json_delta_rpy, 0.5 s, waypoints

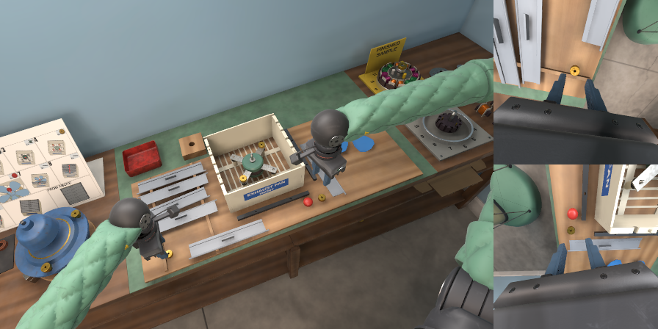R 497 -380 136, 1 -1 -100, 96 -29 1, 37. L 738 59 83, 0 -1 -100, -87 49 -1, 37. Base. Camera 289 65 879, 45 -38 -81, -75 -65 -11

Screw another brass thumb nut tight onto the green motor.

{"right": {"position": {"x": -14.4, "y": 0.5, "z": -70.1}, "rotation": {"roll": 0.4, "pitch": 0.5, "yaw": 5.6}, "grip": 0.34}, "left": {"position": {"x": 0.7, "y": 0.6, "z": -0.8}}, "base": {"forward": -0.1, "left": 0.0, "turn_left": 0.0}}
